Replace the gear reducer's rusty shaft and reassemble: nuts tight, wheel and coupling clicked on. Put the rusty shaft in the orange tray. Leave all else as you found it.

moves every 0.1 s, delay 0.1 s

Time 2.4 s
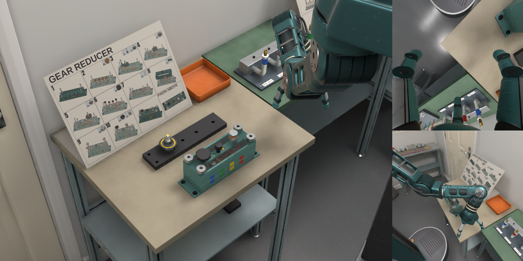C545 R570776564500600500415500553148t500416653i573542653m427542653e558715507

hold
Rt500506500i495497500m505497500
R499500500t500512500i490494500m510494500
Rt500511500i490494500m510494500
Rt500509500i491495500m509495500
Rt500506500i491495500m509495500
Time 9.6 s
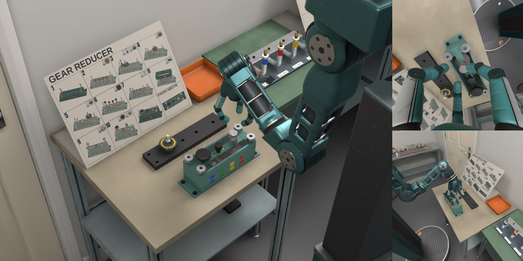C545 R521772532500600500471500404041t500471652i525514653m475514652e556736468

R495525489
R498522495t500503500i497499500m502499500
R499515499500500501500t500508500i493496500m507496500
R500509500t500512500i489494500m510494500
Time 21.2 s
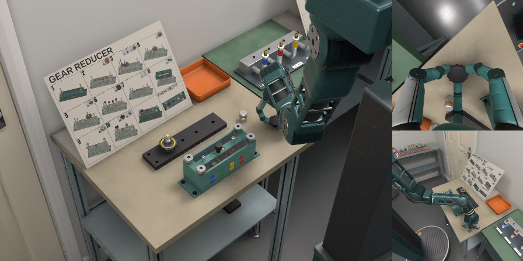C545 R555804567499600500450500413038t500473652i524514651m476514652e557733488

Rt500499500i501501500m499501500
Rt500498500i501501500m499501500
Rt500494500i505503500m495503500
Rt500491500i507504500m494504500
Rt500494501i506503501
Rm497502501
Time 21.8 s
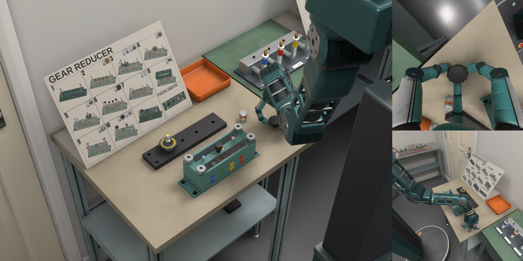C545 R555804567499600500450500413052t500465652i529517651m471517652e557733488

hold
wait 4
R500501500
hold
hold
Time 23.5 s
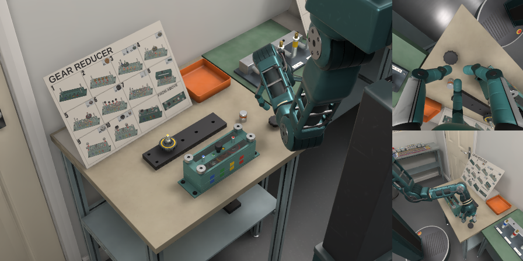C545 R550783558500600501432501427030t500476652i521512652m480511652e556734480

R470495456499512500500t500498501
R471499457499512500500
R474501462499512500500
R478503468499512501500
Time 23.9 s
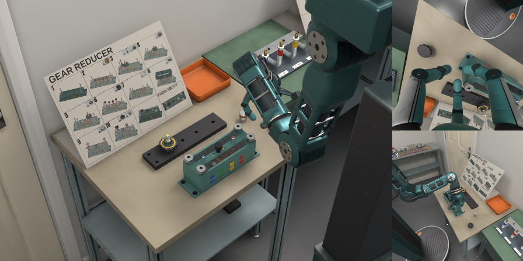C545 R537781539500600501420501441031t500476652i521512652m479512652e555736471

R486508480499512501500
R493513490498511500500t500503500i498499500m502499500
R497513496499509500500t500505500i497498500m504498500
R499510499499506500500t500505500
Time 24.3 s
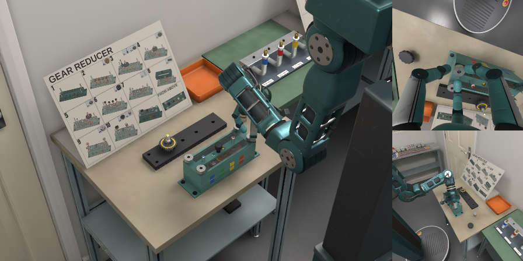C545 R532784532500600501411500455030t500477652i520512652m480512652e555736471

R500505500499503500500t500505500i496498500m504498500
Rt500499500i496498500m504498500
Rt500505497i494497497m506496497
Rt500518491i480489488m520488487
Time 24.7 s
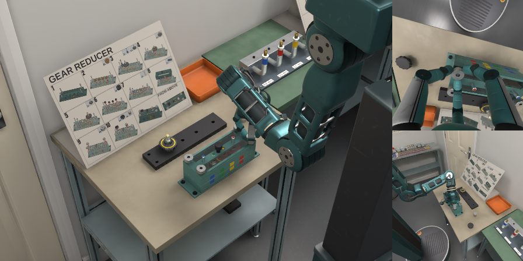C545 R532786532500600500409500459024t500480653i518510653m483510653e555736471

R500501500t500528484i469482477m531482476
Rt500530482i466480473m534480472
R500500499500496500500i466480473
R499500499500477500500t500529482
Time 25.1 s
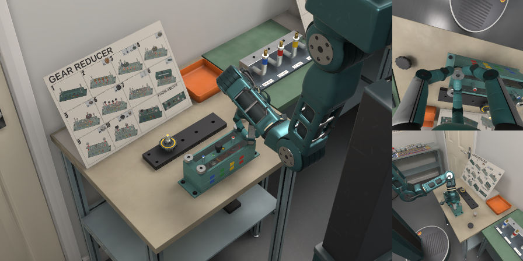C545 R532787532500600500410500457019t500483652i516509651m485509651e555736471

R499500500500457501500
R500500500500447501500
R500500499501445500500
R500500499501445500500
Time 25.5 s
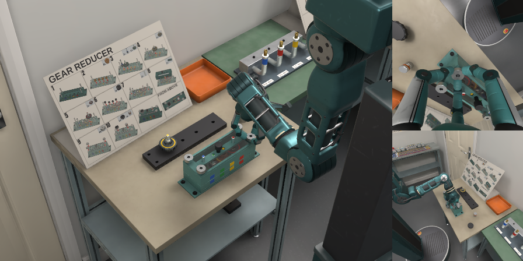C545 R532787532500600499461499408019t500483651i516509651m485509651e562737461

R500500500501449501500t500522487i474485481m527484481
R500499500501469501500t500508496i490494495m510494495
R500499500501489500500t500499500i500500501m500500501
R500500500501498500500t500499500i501500500m499500500
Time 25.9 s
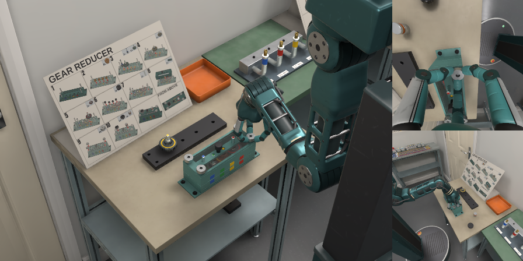C545 R532786532500600500509500400021t500481652i517510652m484509652e564737456

Rt500499500i501501500m499501500
Rt500498500i501501499m499501499
Ri502501499m498501499
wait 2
Rt500498500i501500501m499501501
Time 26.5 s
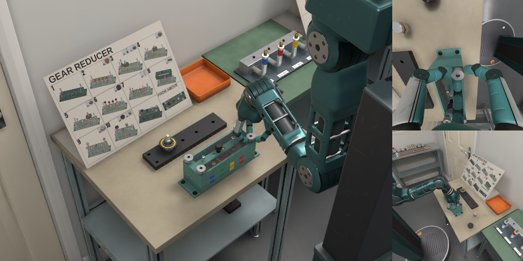C545 R532786532500600501509501400028t500478652i520511651m481511651e565737456

Rt500496500i503502501m497502501
R500499500500502500500t500491500i507504501m493504501
R500498499500506500500m493504501
R499499498500509500500
R499500497500511500500
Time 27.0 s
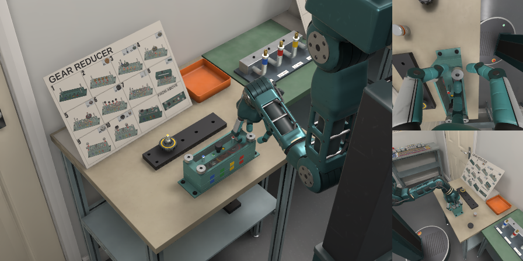C545 R532786531500600501503501400043t500470652i526515652m475515652e565737456

R500500497500510500500
R500500498500507500500
R500500499
R500500499499501500500
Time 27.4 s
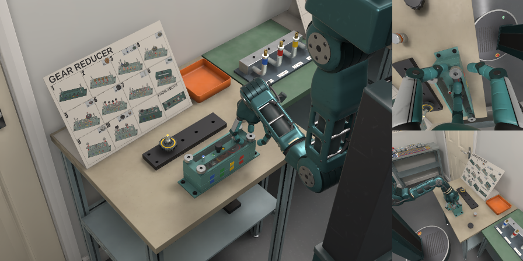C545 R532786530500600501490501400045t500469652i527515652m473515653e565737456

R500500500
R500500500500500500500
R500500500
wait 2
R499501495
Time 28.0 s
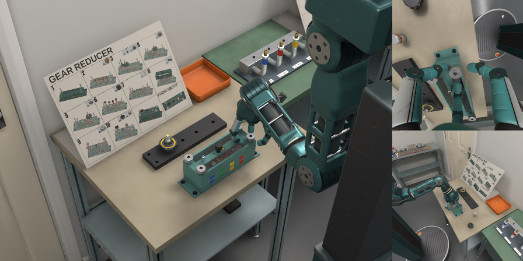C545 R532786530500600500490500401045t500469652i527515652m473515653e565737456

R498502490
R492502490
R487501491t500501500
R488501487t500504500
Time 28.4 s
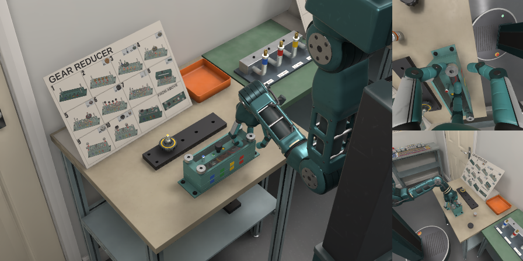C545 R531786527500600501490501401048t500465653i527515652m473515653e566737455

R494501482t500506499
R505500481t500507499
R515500483t500508498
R523501493
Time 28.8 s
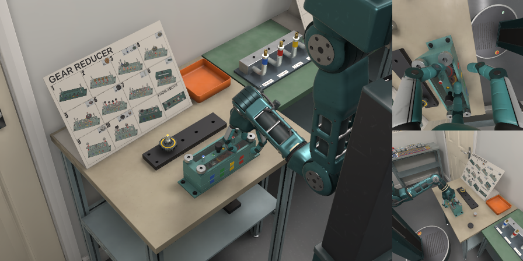C545 R527786522499600501491501400047t500467653i527515652m473515653e568736453

R527501504
R517500514
R505500520t500494502
R492500518t500493502
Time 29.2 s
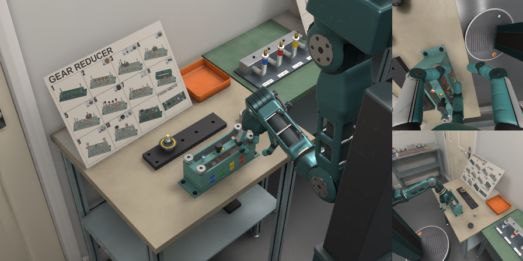C545 R536786523500600500490500400040t500477650i527515652m473515653e568736451

R483500513t500491503
R476499506t500491503
R477501496
R485500488
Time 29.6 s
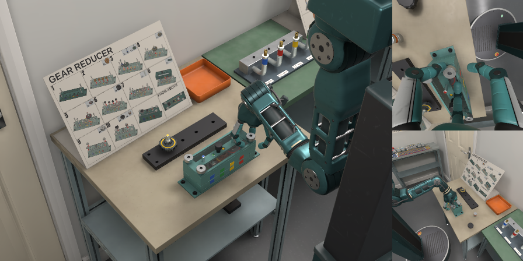C545 R531786527500600501489501401049t500464654i527515652m473515653e566737455

R495500483t500504499
R506500482t500505499
R516500485t500506498
R524500494t500506498
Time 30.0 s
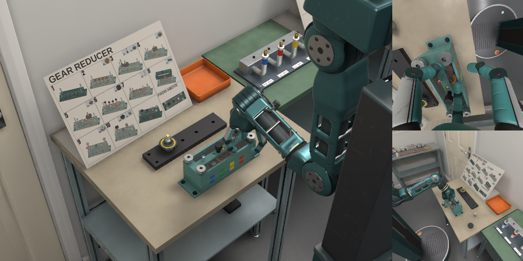C545 R527786521498600501491501400048t500465654i527515652m473515653e570736452

R529500504
R518499514
R506500520t500493502
R493501520t500491503
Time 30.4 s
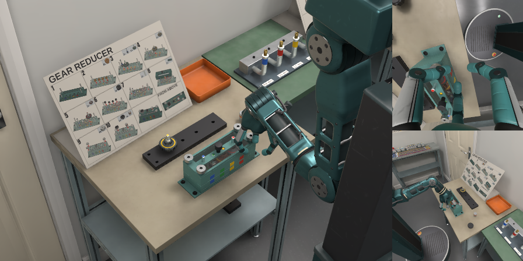C545 R536786522500600500490500400041t500476650i527515652m473515653e568736450

R483501515t500490503
R476499507t500490503
R478500497
R486500488t500502500
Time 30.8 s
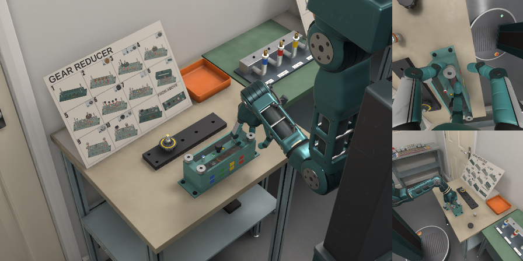C545 R531786527500600500489500401049t500463654i527515652m473515653e566737455

R495499483t500503500
R507499483t500505499
R516500486t500506499
R524501494t500507498
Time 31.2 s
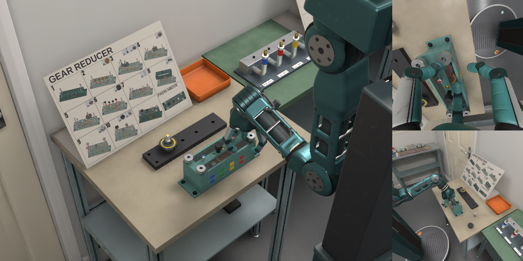C545 R527786521498600501492501400049t500463654i527515652m473515653e570736452

R529501503t500506498
R521500514
R509500520t500493502
R494501520t500491503
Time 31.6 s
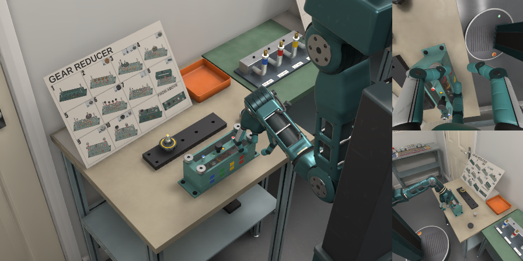C545 R536786522499600500491500400040t500477650i527515652m473515653e568736450

R483501516t500490503
R476500507t500490503
R476500497t500497501
R485500488t500502500
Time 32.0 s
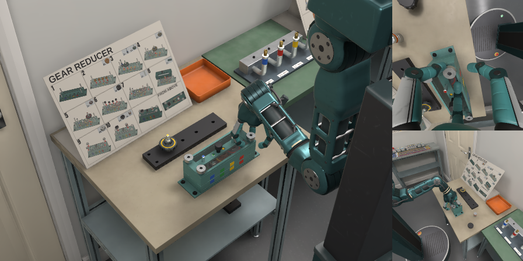C545 R530786527500600500490500401049t500463654i527515652m473515653e566737456

R495499483t500503499
R507499483t500504499
R516500487t500505499
R523501495t500506499
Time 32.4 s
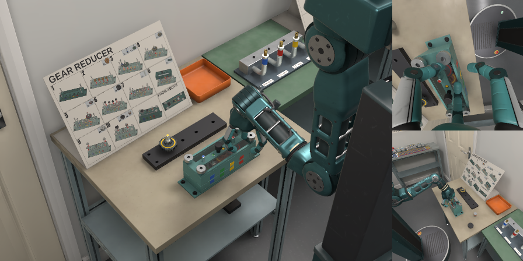C545 R527785521498600501491501400049t500464654i527515652m473515653e570736452

R530501503t500506499
R522500514
R509500520t500492502
R494500520t500491502
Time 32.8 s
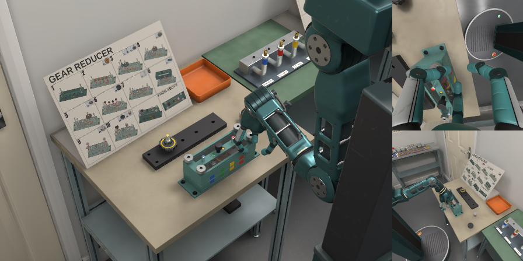C545 R536785522500600500491500400040t500477650i527515652m473515653e568736450

R484500517t500490503
R484501515t500491502
R492502511t500497501
R500501507t500501500
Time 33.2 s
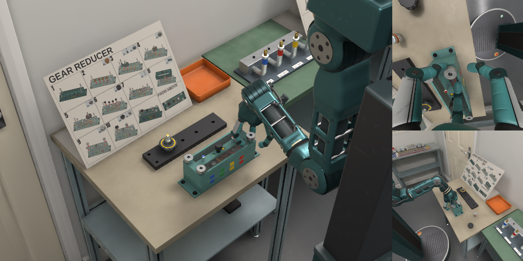C545 R532786529500600500490500401048t500465653i527515652m473515653e565737456

Rt500503499
Rt500504499
hold
hold
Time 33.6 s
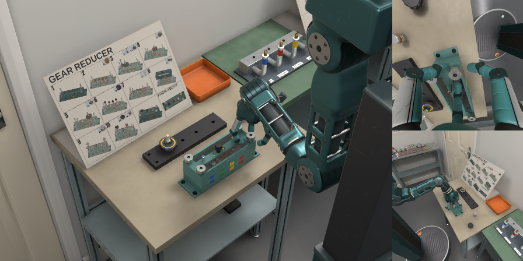C545 R532786530500600500490500400046t500468652i527515652m473515653e565737456

hold
hold
hold
R501498501500503500500t500503500i498499500m503498500
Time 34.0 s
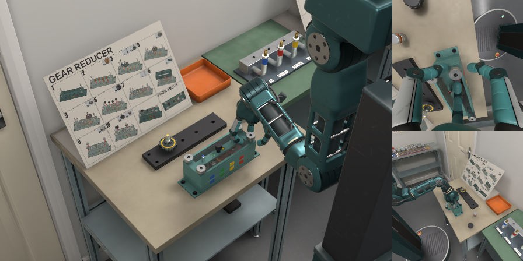C545 R532786530500600500490500400046t500469652i527515652m473515653e565737456

R500497501500506500500t500505500i496498500m505497500
R499498502500509500500t500505500
R499500503500511500500t500504500i496498500
R500500503500510500500t500505498i494496498m507496497
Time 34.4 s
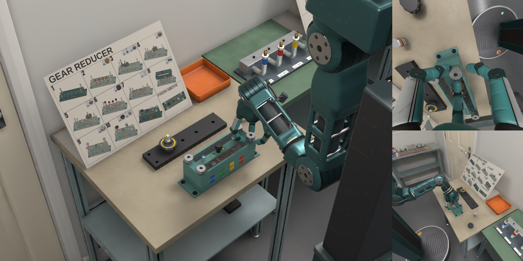C545 R532785531500600500480500402036t500474652i524514652m478513653e564737458

R500500502500511500500t500501500i499499500m501499500
R500500501499525500500t500505499i494497498m507496498
R501500500499537500500t500510496i488493494m512493494
R500500501500527500500t500499501i501501501m498501501
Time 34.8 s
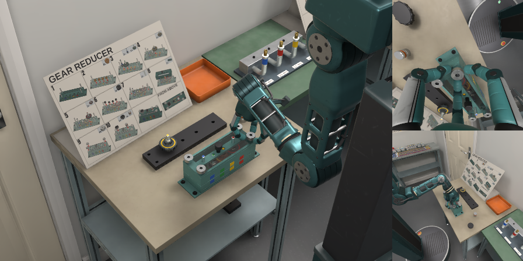C545 R532785531499600500458500409029t500477652i520512652m481511652e562737461

Rt500496502m494503502
Rt500495502i505503503m493504502
Rt500501501i500500501m500500501
R500499500500500500500t500505500i496498500m504498500
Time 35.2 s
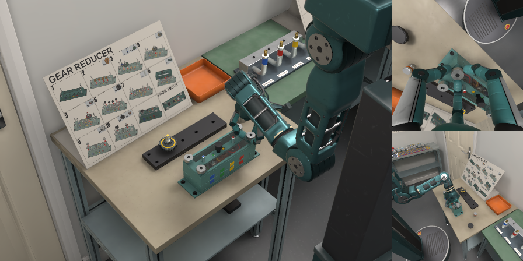C545 R532785531499600500438500422032t500476653i521512653m479512652e559737464

Rt500506500i495497500
R499500500t500506500i495497500m505497500
Rt500505498i495497498m505497498
Rt500511494i486492492m513493493
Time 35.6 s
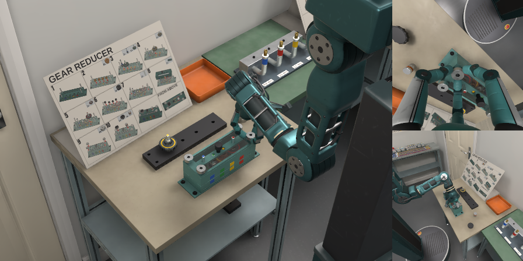C545 R532785532499600500437500422023t500481654i517510653m483510653e559737464

R500501500500496500500t500517490i479488486m520488487
R500500500500477500500t500513494i484491491m514492492
R500500499500457500500t500514493i483490490m516491491
R500500499500448500500t500515493i482489489m517490490
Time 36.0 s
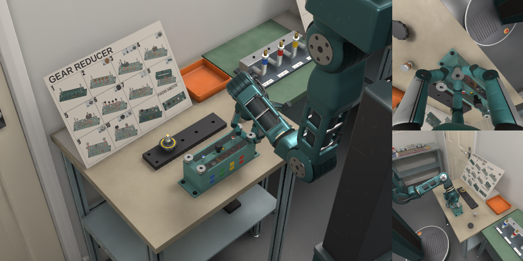C545 R532785531500600500458499409020t500482652i516509652m485509651e562737460

R500499500501450500500t500517491i479488487m520489488
R500497500501469500500t500519490i477486485m522487486
R500496500t500520489i476486484m523486485
R499498500500498501500t500518491i479487486m520488487
